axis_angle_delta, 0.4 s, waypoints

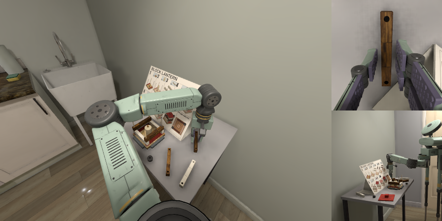R 621 -84 866, 0 0 -100, 5 100 0, 25. Base. Head 9 39. Camera 240 13 1338, 76 12 -63, 16 -99 0

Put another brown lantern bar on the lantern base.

position: 0.0 0.0 -2.0; rotation: -0.77 -0.55 0.31 0.1
